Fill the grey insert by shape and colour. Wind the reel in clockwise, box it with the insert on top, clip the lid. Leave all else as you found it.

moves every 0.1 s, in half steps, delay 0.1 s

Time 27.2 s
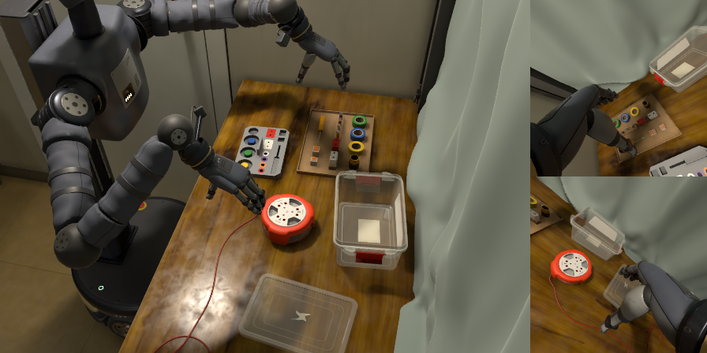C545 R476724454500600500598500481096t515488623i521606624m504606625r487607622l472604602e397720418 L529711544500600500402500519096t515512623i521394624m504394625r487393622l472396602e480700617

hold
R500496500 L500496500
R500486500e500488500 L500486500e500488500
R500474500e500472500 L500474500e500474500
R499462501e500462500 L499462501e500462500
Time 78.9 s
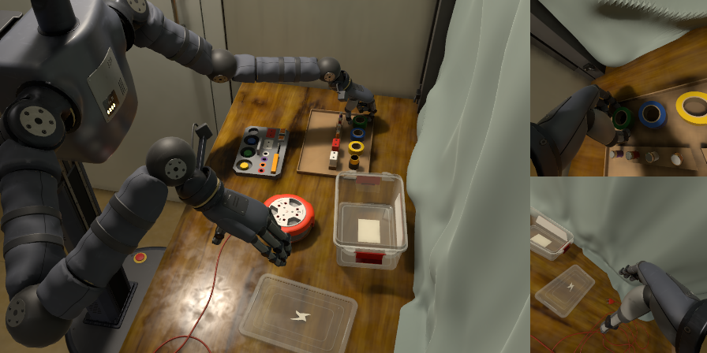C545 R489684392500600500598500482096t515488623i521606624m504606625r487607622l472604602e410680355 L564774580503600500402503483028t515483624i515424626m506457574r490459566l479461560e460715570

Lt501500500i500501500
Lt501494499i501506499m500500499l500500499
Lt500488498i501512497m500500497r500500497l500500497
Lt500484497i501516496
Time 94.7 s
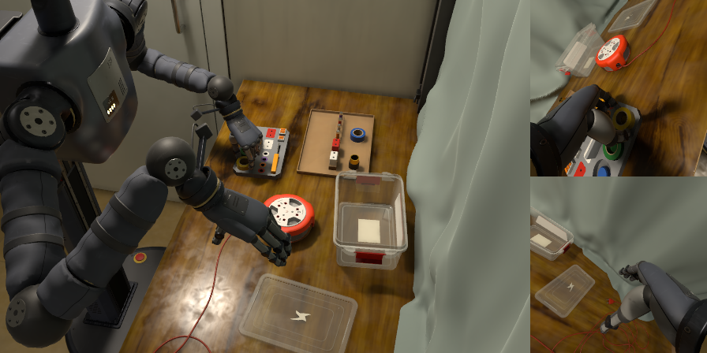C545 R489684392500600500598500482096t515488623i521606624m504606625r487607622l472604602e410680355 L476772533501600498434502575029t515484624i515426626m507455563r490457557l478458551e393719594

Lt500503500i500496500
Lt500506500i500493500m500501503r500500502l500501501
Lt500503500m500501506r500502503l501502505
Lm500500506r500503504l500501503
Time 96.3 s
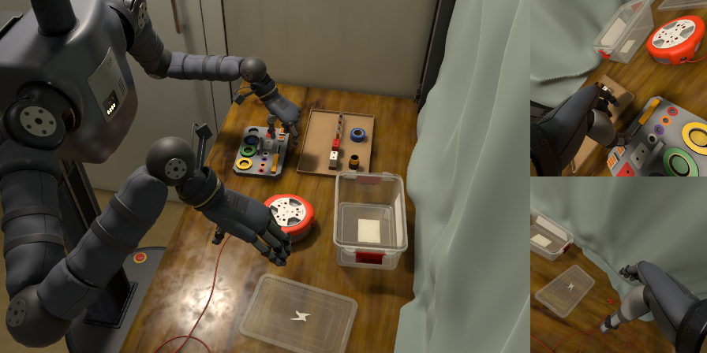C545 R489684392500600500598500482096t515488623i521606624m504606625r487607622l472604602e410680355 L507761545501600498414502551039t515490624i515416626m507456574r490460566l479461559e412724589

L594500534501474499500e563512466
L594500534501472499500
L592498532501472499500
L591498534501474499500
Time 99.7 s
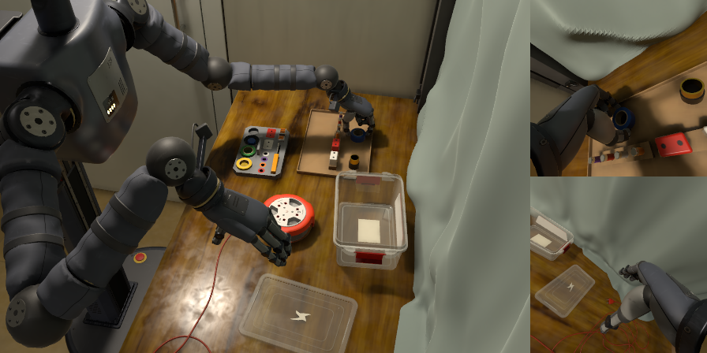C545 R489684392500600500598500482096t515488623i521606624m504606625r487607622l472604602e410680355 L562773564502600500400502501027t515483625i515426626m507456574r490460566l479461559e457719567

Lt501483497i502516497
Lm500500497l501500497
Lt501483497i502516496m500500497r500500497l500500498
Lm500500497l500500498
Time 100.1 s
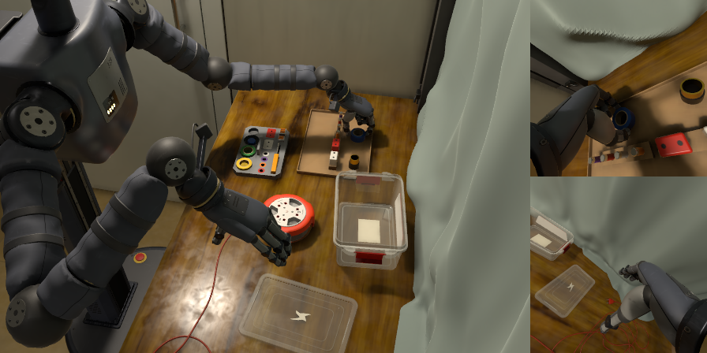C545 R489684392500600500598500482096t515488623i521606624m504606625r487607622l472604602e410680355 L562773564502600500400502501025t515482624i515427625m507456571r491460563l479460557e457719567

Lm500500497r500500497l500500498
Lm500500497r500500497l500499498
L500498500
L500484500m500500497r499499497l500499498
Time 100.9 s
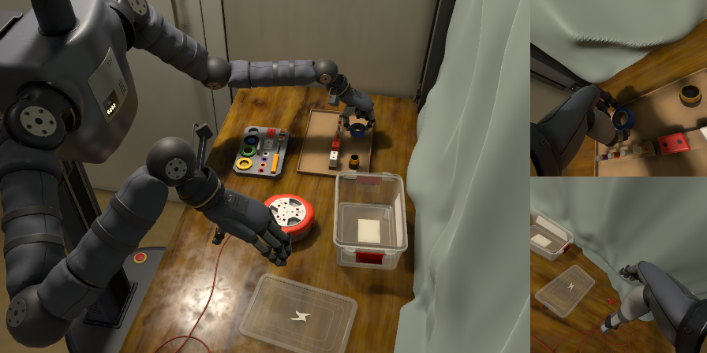C545 R489684392500600500598500482096t515488623i521606624m504606625r487607622l472604602e410680355 L561766564502600500400502501025t515482624i515428625m507456564r490459557l478459552e455719569

L412472496
L398490497
L395498497
L395502494
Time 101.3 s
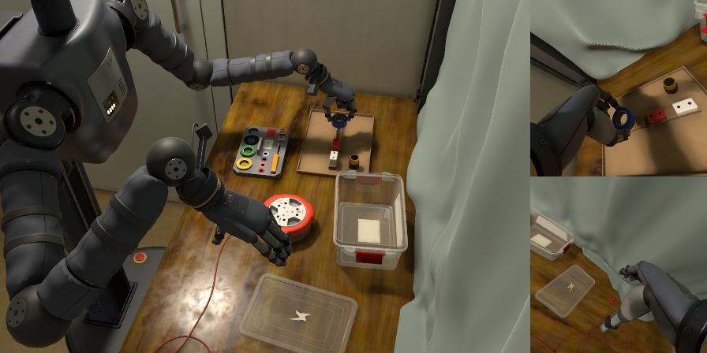C545 R489684392500600500598500482096t515488623i521606624m504606625r487607622l472604602e410680355 L544758564503600500400503500026t515482624i515428625m507455562r490458556l478459551e440725576

L395502494499498501500
L395502497
L395502497
L394502495e401502505
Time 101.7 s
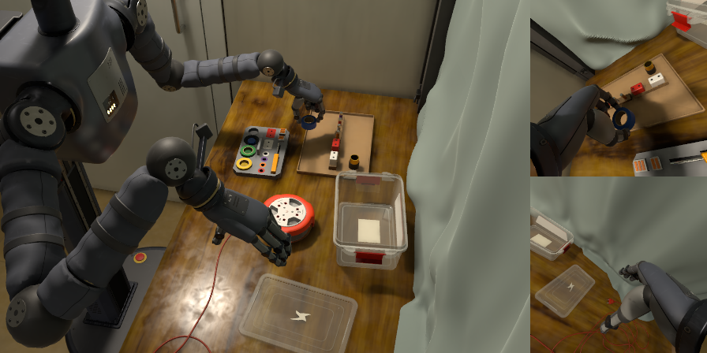C545 R489684392500600500598500482096t515488623i521606624m504606625r487607622l472604602e410680355 L521758562503600500400503499026t515482624i515428625m507455562r490458556l478459551e419729581

L394502495
L396502495
L399502495
L409506496499498501500
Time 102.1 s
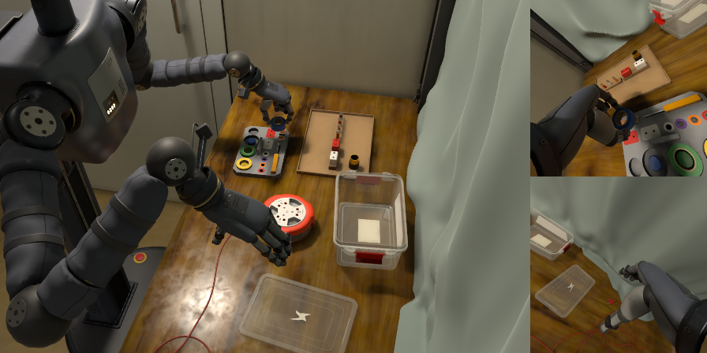C545 R489684392500600500598500482096t515488623i521606624m504606625r487607622l472604602e410680355 L498758561503600500400503499026t515482624i515428625m507455562r490458556l478459551e396728582

L423512498
L449518497
L472522499501500501500
L489516501
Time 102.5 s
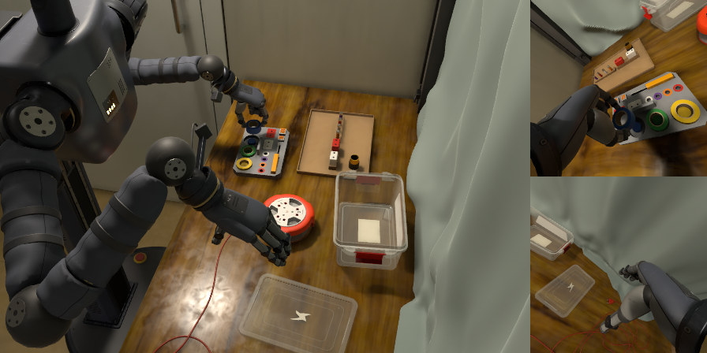C545 R489684392500600500598500482096t515488623i521606624m504606625r487607622l472604602e410680355 L481760561503600499400503498026t515482624i515428625m507455562r490458556l478459551e379723580

hold
L500500500
hold
L500502500
L501514499
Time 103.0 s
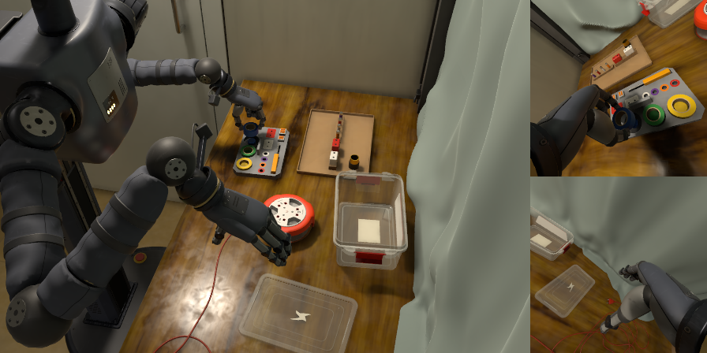C545 R489684392500600500598500482096t515488623i521606624m504606625r487607622l472604602e410680355 L480762561502600500400502498026t515482624i515428625m507455562r490458556l478459551e377723579

L500526497
L499532499
L500532500
L500526500
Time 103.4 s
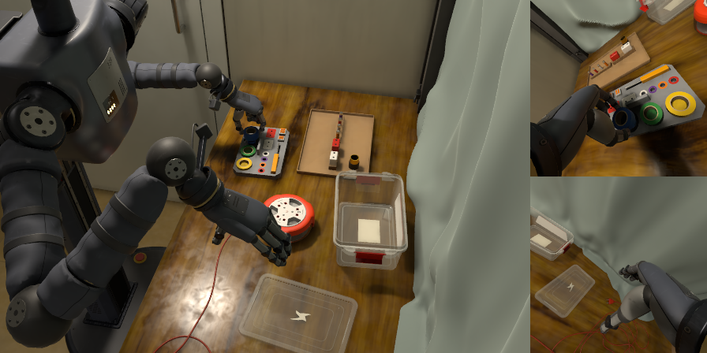C545 R489684392500600500598500482096t515488623i521606624m504606625r487607622l472604602e410680355 L480767560502600500400502498026t515482624i515428625m507455562r490458556l478459551e376723578

L500518500
hold
hold
hold
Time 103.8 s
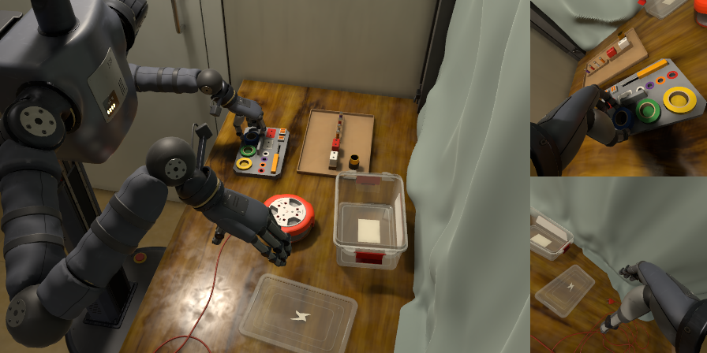C545 R489684392500600500598500482096t515488623i521606624m504606625r487607622l472604602e410680355 L480771560502600500400502498026t515482624i515428625m507455562r490458556l478459551e376724577

L500504500
L500506500
L500504500
hold
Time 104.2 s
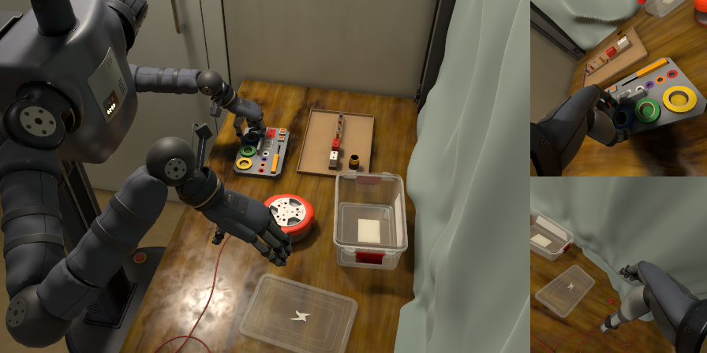C545 R489684392500600500598500482096t515488623i521606624m504606625r487607622l472604602e410680355 L480772560502600500400502498026t515482624i515428625m507455562r490458556l478459551e376724576

hold
L500498500t501491499i501508499
L500496500t501500500i500501500
Lt500502500i500499500
Lt500503500i500497500
Lt500503500i500496500
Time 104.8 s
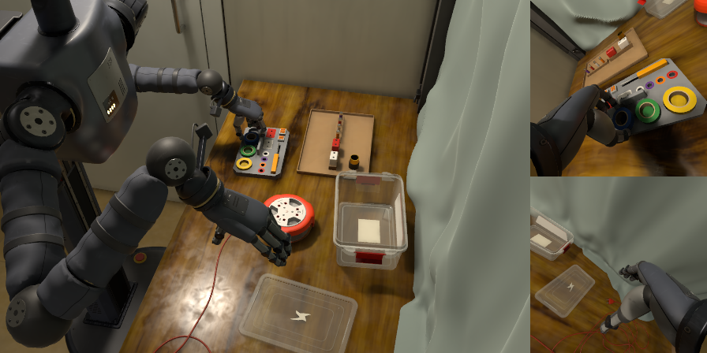C545 R489684392500600500598500482096t515488623i521606624m504606625r487607622l472604602e410680355 L480772560502600500400502498028t515484624i515427625m507455562r490458556l478459551e376724576

L500498500t500506500i500492500m500501503r500501502l500501501
L500490500t500504500m500501506r500503503l500501504
L500480500t500502500m500500507r500502506l500501503
L499470501m500500506r500501504l501501505
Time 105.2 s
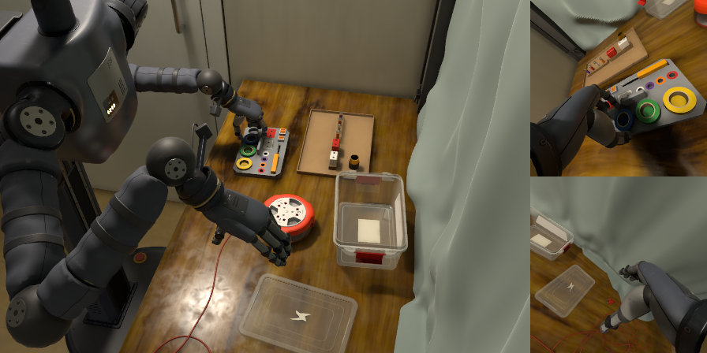C545 R489684392500600500598500482096t515488623i521606624m504606625r487607622l472604602e410680355 L480771560502600500400502498036t515489624i515419625m507456565r490459558l478459553e376724577

L500466500m500500506r500500503l501501504
L500478500r500500502l501501504
L500492500r500500502l500500502
Lr500500502l500500502
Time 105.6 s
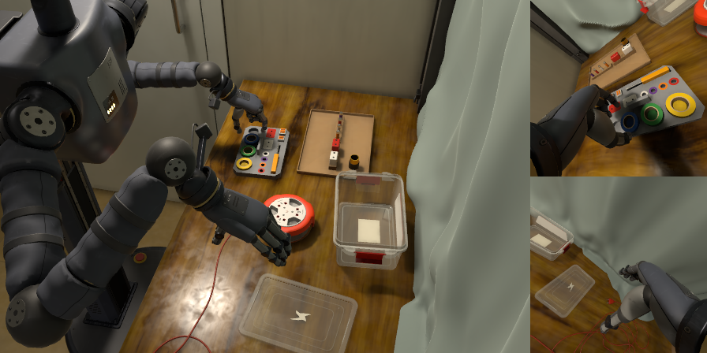C545 R489684392500600500598500482096t515488623i521606624m504606625r487607622l472604602e410680355 L480765560502600500400502498037t515489624i515418625m507456573r490460563l479461558e377723578

Lr500500502l500500501
L503498500t500496500i500504500r500500502
L515488495t500495500i500505500
L532478488500502500500i500505500
L557480479500504500500t500496500i500505500
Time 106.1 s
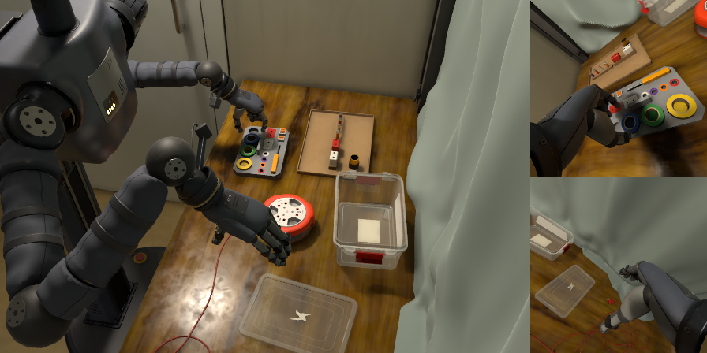C545 R489684392500600500598500482096t515488623i521606624m504606625r487607622l472604602e410680355 L481764560502600500400502498033t515486624i515421625m507456574r490460566l479461560e378724578

L579490472500506500500t500496500
L592498467500508500500t500498500
L593500466500508500500t500493499i500508499m500500499r500499499l500500499
L594498464499506499500t500498500i500502500m500500501r500499500l501500500
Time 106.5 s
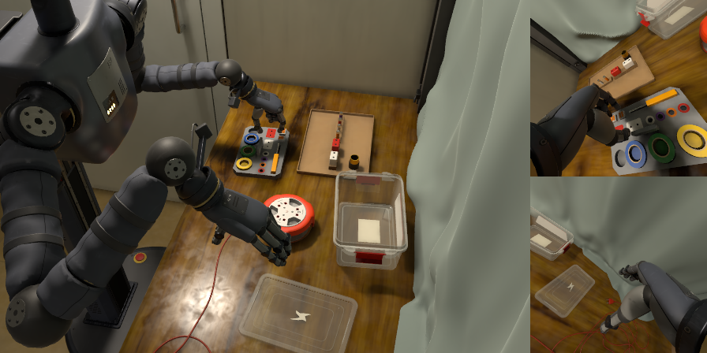C545 R489684392500600500598500482096t515488623i521606624m504606625r487607622l472604602e410680355 L497761554502600500400502502026t515482624i515426625m507456574r490460566l479461560e397730578

L594498464500506497500t500499500i500498500
L594498464501508499500t500502500r500500501
L594498464500508500500
L596500465499506499500t500501500
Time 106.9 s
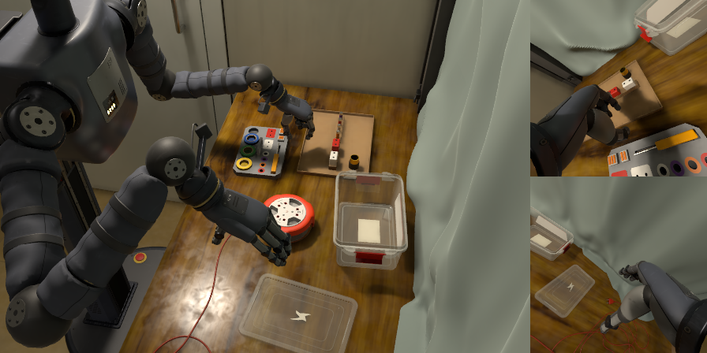C545 R489684392500600500598500482096t515488623i521606624m504606625r487607622l472604602e410680355 L518761546502600500400502508024t515480624i515426625m507456574r490459566l479461560e419732573

L595500467500506497500
L593498466500506497500
L592500464500506497500
L580504468500506497500
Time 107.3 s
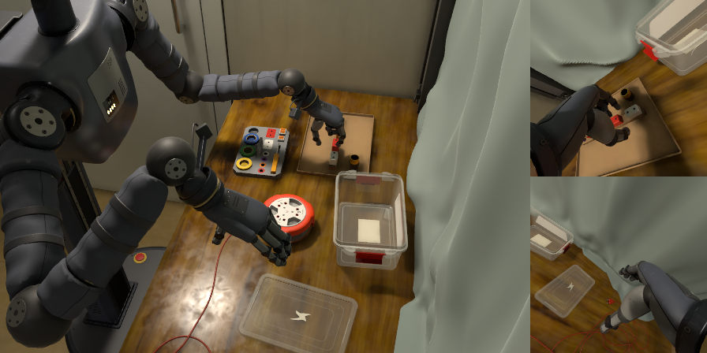C545 R489684392500600500598500482096t515488623i521606624m504606625r487607622l472604602e410680355 L539761539502600500401502513025t515481624i515425625m507456575r490460566l479461560e439730566

L567508474499506499500
L544516484
L525520490
L510514495
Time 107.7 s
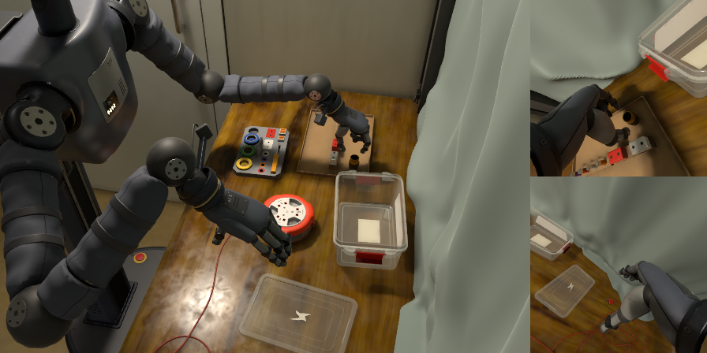C545 R489684391500600500598500482096t515488623i521606624m504606625r487607622l472604602e410680355 L554763533502600499401503517025t515481624i515425625m507456575r490460566l479461560e452725559

L501504499
L497502500
hold
hold
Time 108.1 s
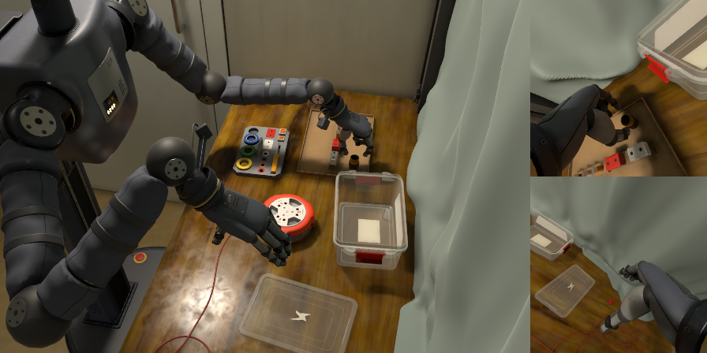C545 R489684392500600500598500482096t515488623i521606624m504606625r487607622l472604602e410680355 L555765532503600499401503516025t515481624i515425625m507456575r490460566l479461560e453724558

hold
L500512500
L501522499
L500524497
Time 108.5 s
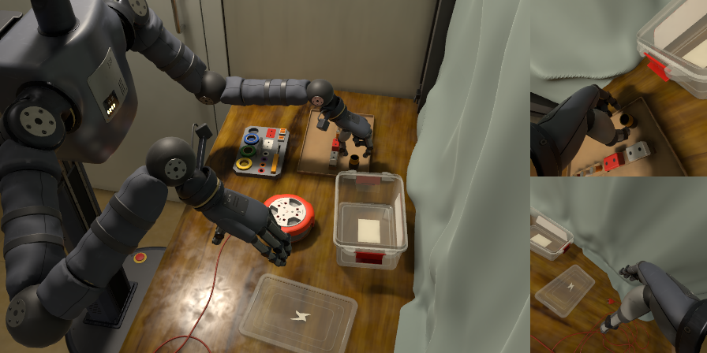C545 R489684392500600500598500482096t515488623i521606624m504606625r487607622l472604602e410680355 L555766533503600499401503516025t515481624i515425625m507456575r490460566l479461560e453725558

L501520499
L500512500
hold
hold
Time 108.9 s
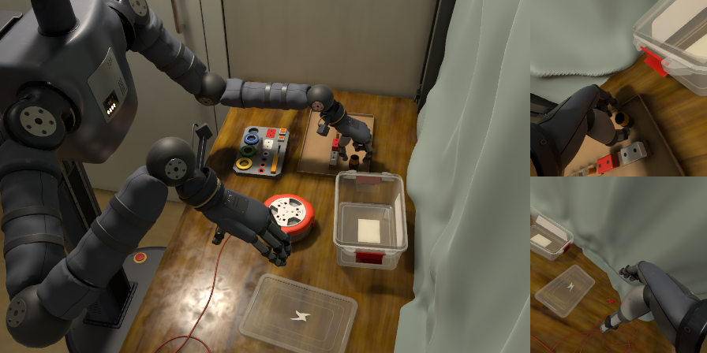C545 R489684392500600500598500482096t515488623i521606624m504606625r487607622l472604602e410680355 L555770532503600499401503516025t515481624i515425625m507456575r490460566l479461560e453725557

hold
Lt500495500i500505500
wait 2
Lt500496500i500505500
hold
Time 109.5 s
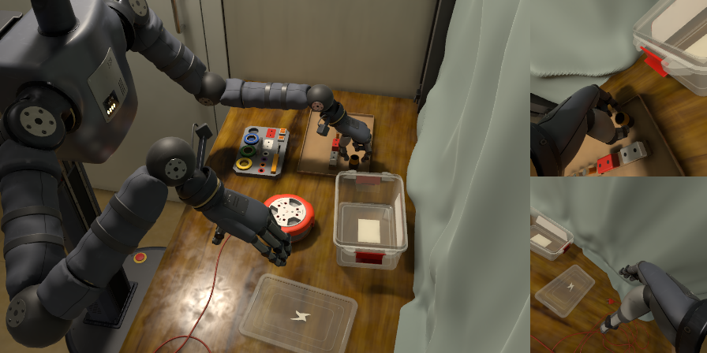C545 R489684392500600500598500482096t515488623i521606624m504606625r487607622l472604602e410680355 L555770532503600499401503516018t515476624i515430625m507456575r490460566l479461560e453725557

Lt500497500i500505500
Lt500496500i500505500
Lt500496500i500505500
Lt500498499i500503499
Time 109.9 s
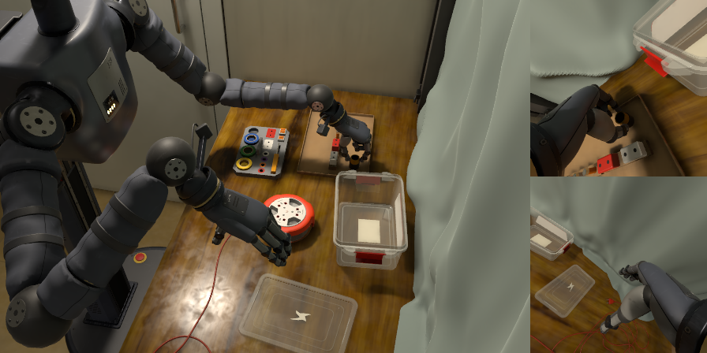C545 R489684392500600500598500482096t515488623i521606624m504606625r487607622l472604602e410680355 L555770532503600499401503516013t515473624i515434626m507456575r490460566l479461560e453725557

Lt500493498i501507498m500500498r500500498l500500499
Lt501488497i502512496m500500497r500500497l500500497
Lt501486496i502513496
Lt501486496i502514496m500500497r500500497l501500497
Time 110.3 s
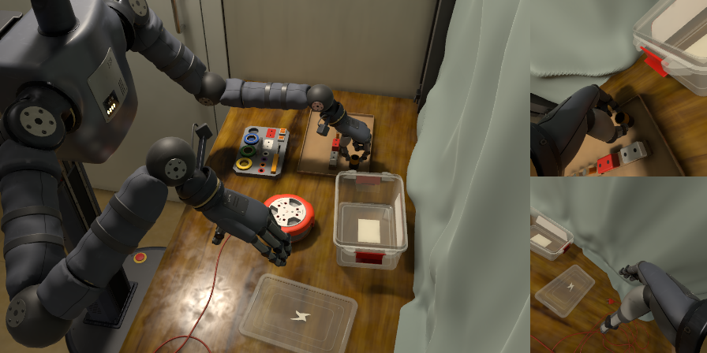C545 R489684392500600500598500482096t515488623i521606624m504606625r487607622l472604602e410680355 L555770532503600499401503516012t515472624i515436625m507456573r490460565l479461558e453725557

Lm500500497r500500497l501500498
Lm500500497l500500498
Lm500500497r500500497l500500498
hold
